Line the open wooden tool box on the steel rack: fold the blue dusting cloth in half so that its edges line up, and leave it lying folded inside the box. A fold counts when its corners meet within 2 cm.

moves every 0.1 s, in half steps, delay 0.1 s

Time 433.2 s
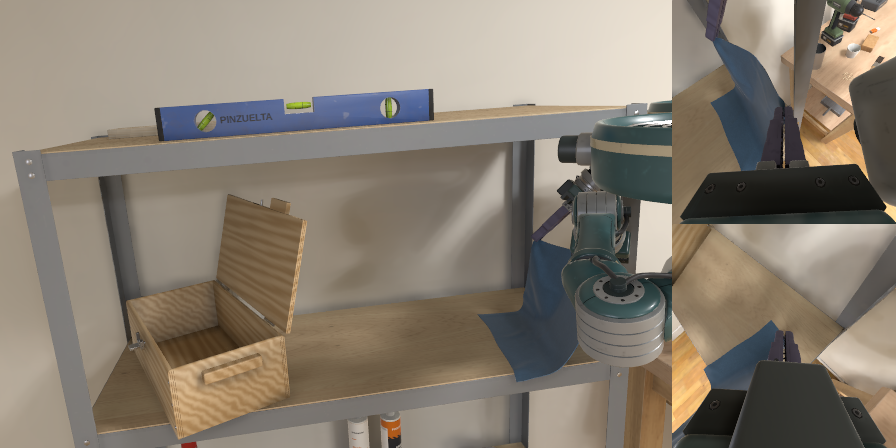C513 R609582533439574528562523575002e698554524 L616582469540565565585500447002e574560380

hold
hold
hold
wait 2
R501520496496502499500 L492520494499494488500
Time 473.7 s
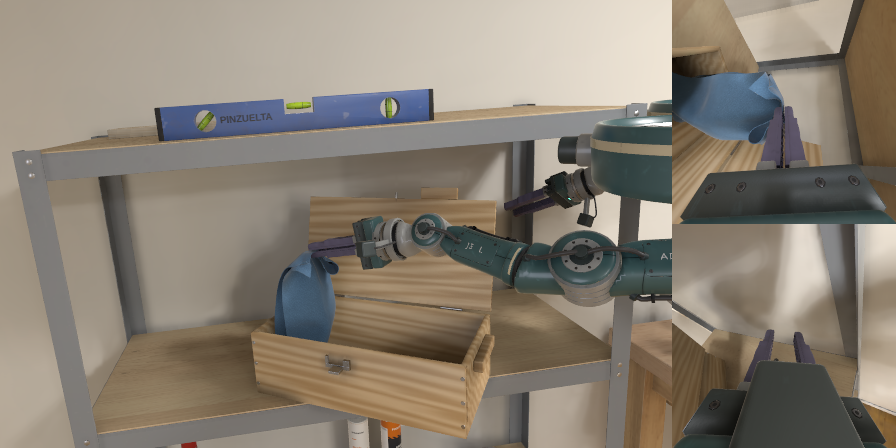C513 R600568549430540560570554546029e695558523 L488566478417522552482402512002e579557411

L544546479488498480500
L548542478488498480500
L549542476488498479500
L551544475487498477500
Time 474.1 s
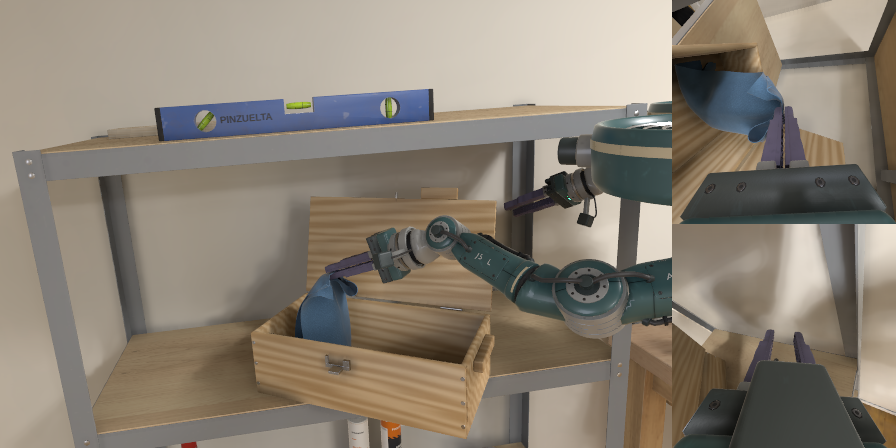C513 R600568549430540560570554546029e695558523 L496575474420537548469407519002e578565403

L551544475487496475500
L549546476484496473500
L549546476484496471500
L549548476483496468500
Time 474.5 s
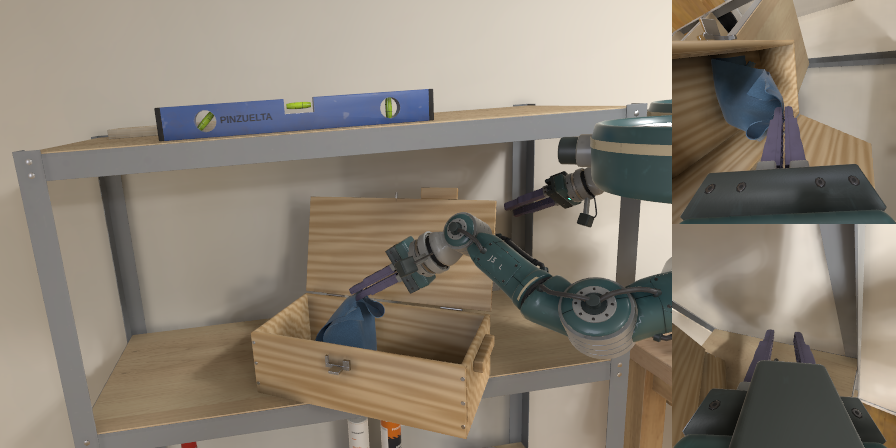C513 R600568549430540560570554546029e695558523 L507585469427554542453416527002e578569399

L549550476482496466500
L549552476481496464500
L549550476481494464500
L548550478481494464500
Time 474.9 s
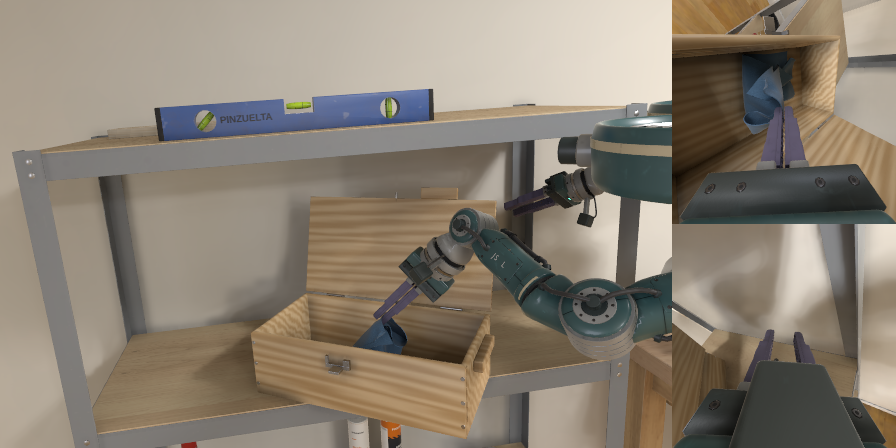C513 R600568549430540560570554546029e695558523 L517595464441575532434433535002e578569399

L546548479482496466500
L544548477483498468500
L544544479485498469500
L542542480486498471500
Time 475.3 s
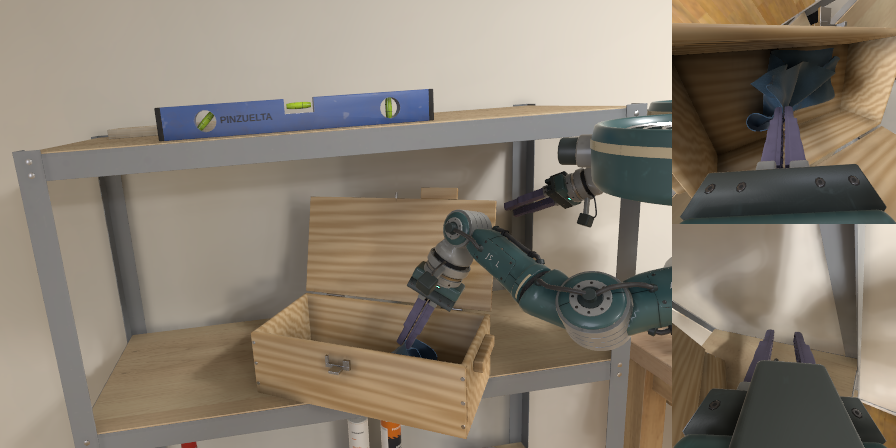C513 R600568549430540560570554546029e695558523 L527605459461590519419457540002e579568403

L538540481486500473500
L535538484487500475500
L531536485489500476500
L527534486490500480500
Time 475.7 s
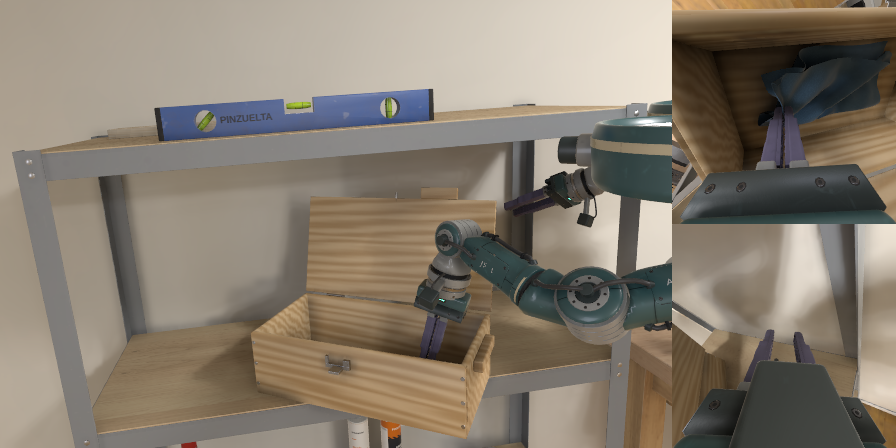C513 R600568549430540560570554546029e695558523 L535614455480597510413478543002e580567406

L523532487491500482500
L520526490491500484500
L511514495
L504504499499500496500
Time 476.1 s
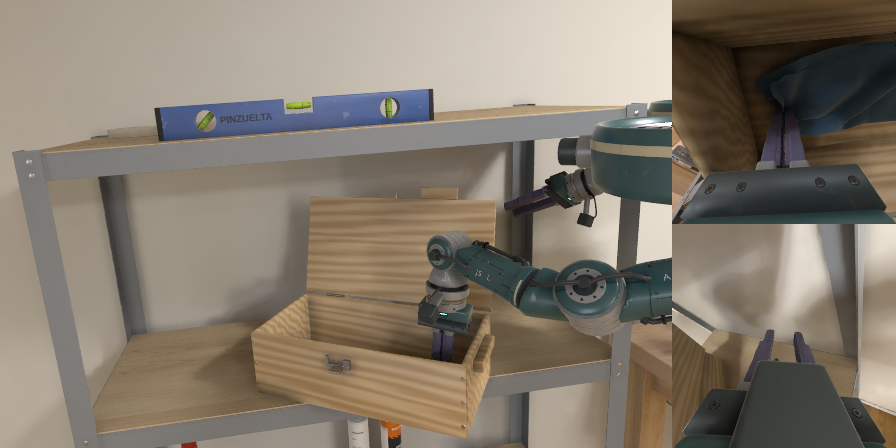C513 R600568549430540560570554546029e695558523 L540620452493600503410493544002e581566410

hold
hold
hold
hold
L496480501502500508500
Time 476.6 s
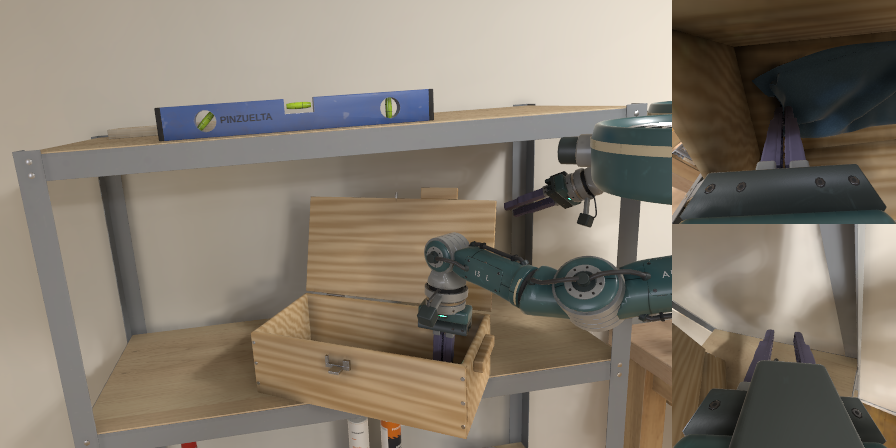C513 R600568549430540560570554546029e695558523 L540621452495600503410494544002e581565410

L490460503506500513500
L487450504509500516500
L485448506508500514500
L483448507506500515500
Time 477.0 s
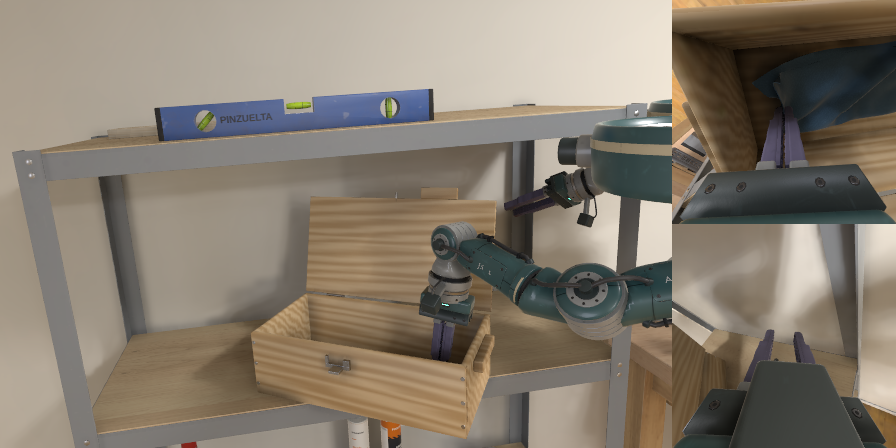C513 R600568549430540560570554546029e695558523 L539614453487599506411486544002e580567406

L480448510506500513500
L478448510506500515500
L477450508506500513500
L485468504505500509500
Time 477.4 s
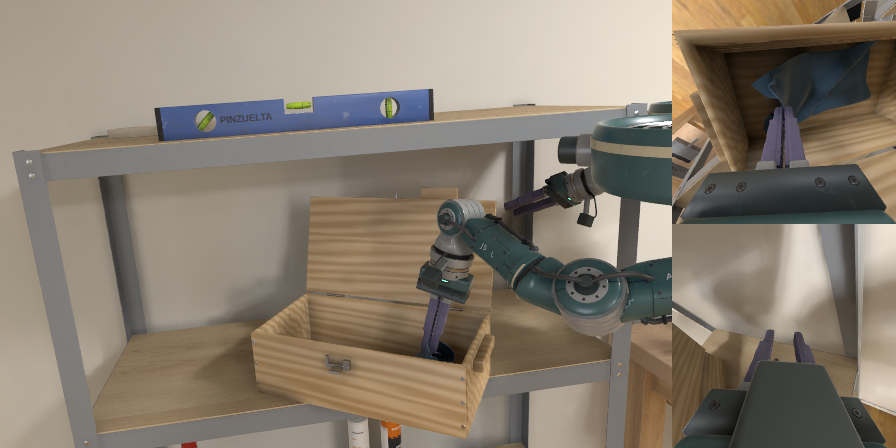C513 R600568549430540560570554546029e695558523 L535603455477597511413475543002e578564405

L494488502
hold
hold
hold
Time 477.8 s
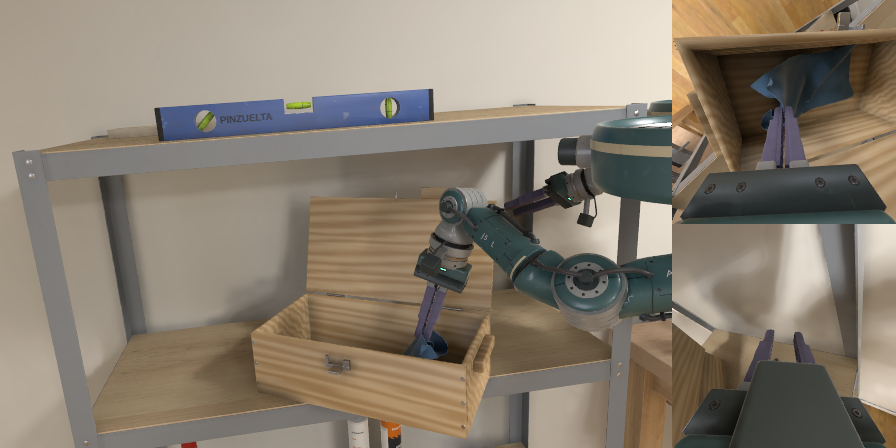C513 R600568549430540560570554546029e695558523 L533599455473596513414470542002e578563405

hold
hold
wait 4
L487486512505506511500
L474472524512510521500
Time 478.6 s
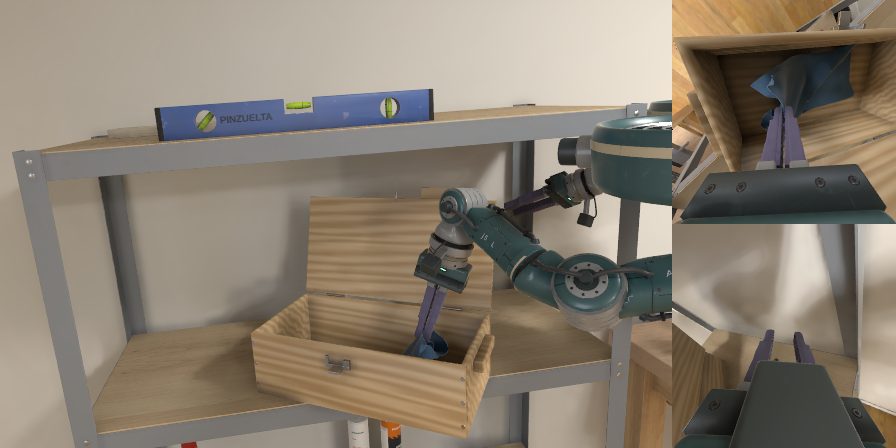C513 R600568549430540560570554546029e695558523 L533599456473595513415470542002e578563405

L467466530515512525500
L465466531515514525500
L465466531516514527500
L466470533516514527500
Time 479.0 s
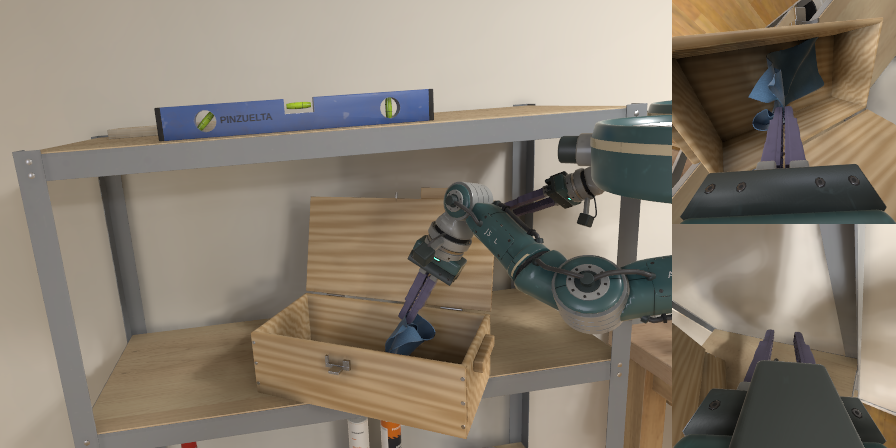C513 R600568549430540560570554546029e695558523 L526592462459587526426451546002e577563403

L466472534517514524500
L464472535519514524500
L464474535520514526500
L464476535520514526500
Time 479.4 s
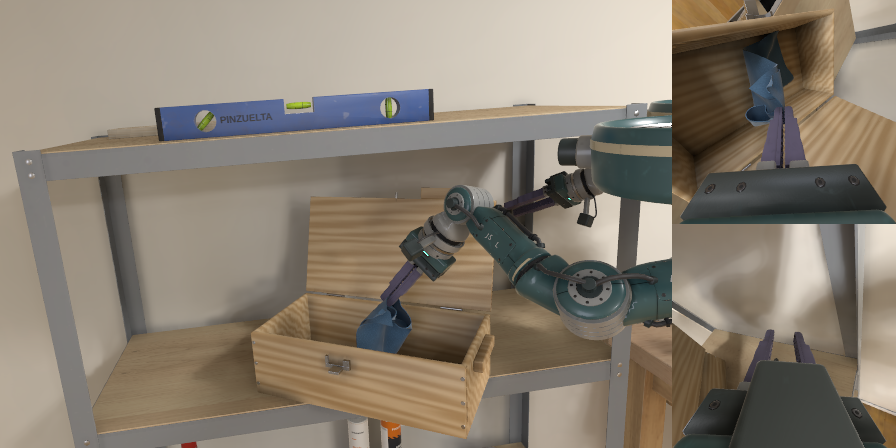C513 R600568549430540560570554546029e695558523 L519586469448575541440433545002e577564402

L465476537519514524500
L466476534517514522500
L479484522511510516500
hold
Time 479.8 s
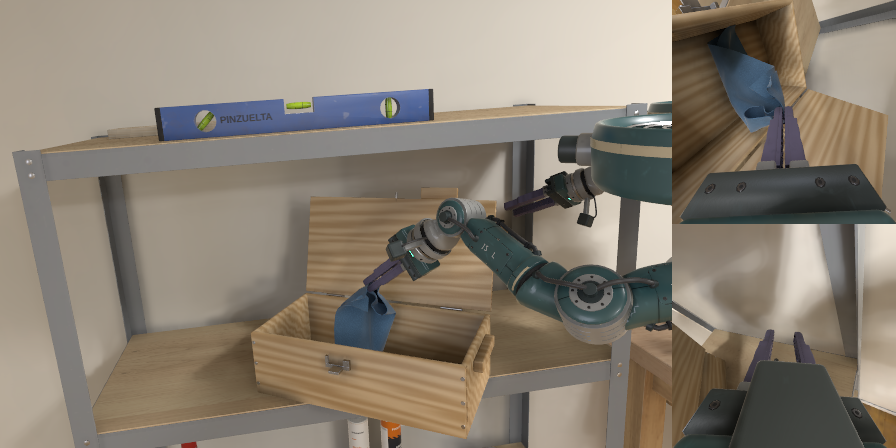C513 R600568549430540560570554546029e695558523 L512581476442560555457420541002e577565401

hold
hold
hold
hold
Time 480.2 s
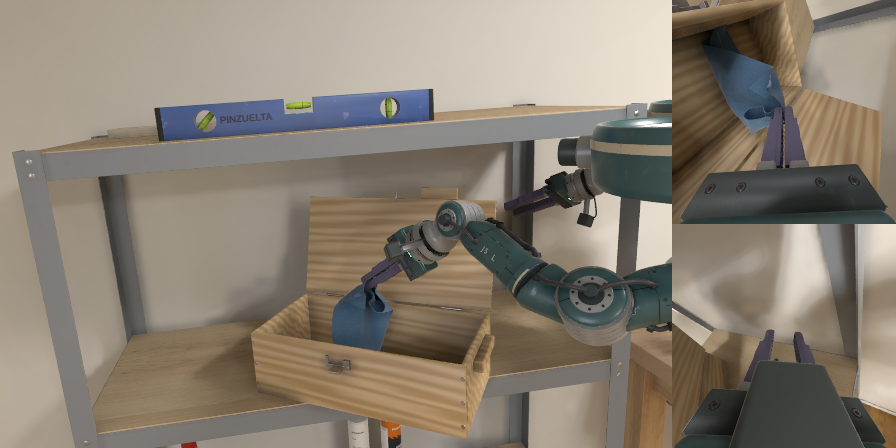C513 R600568549430540560570554546029e695558523 L511581477441558556458419541002e578566401

hold
hold
hold
L485480504508496508500
L471460508515492517500
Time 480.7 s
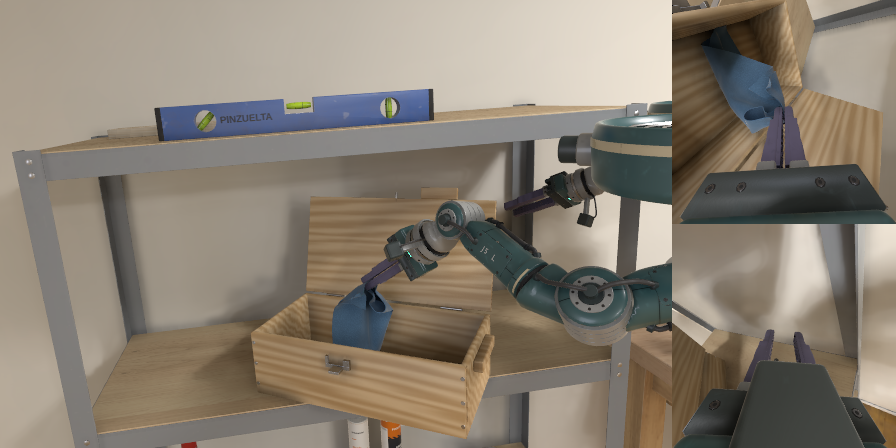C513 R600568549430540560570554546029e695558523 L511581476441558556458419541002e578566401

L463450510518492520500
L463450510518492520500
L463450510516492520500
L466450512516492520500
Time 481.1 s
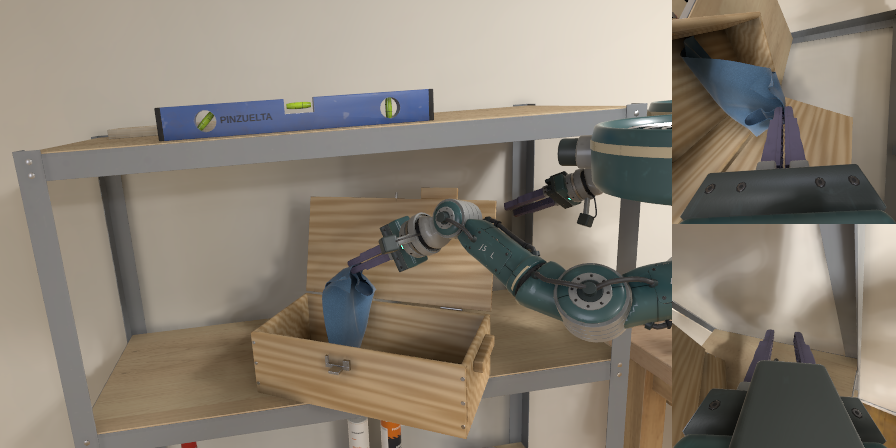C513 R600568549430540560570554546029e695558523 L504572478432544558467410529002e578565402

L465452510516494520500
L465452510516494520500
L465454510516494518500
L465452508516492518500
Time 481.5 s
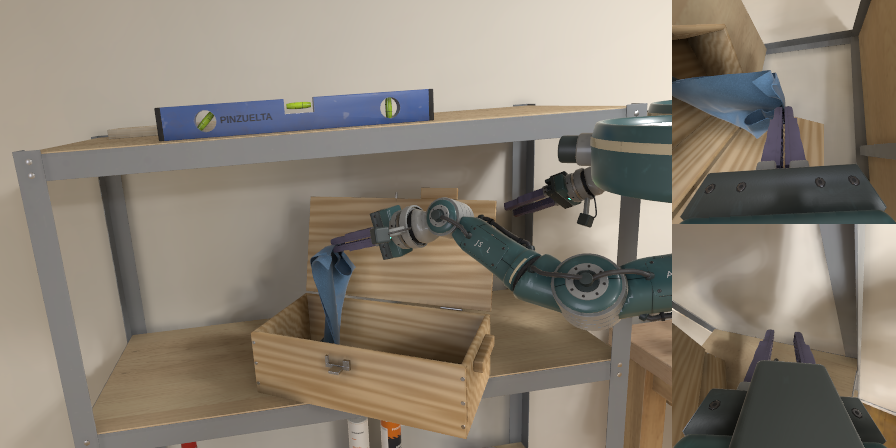C513 R600568549430540560570554546029e695558523 L497562481424527559479404517002e578562406

L467452507514492519500
L469456509514494519500
L481474505508496512500
hold
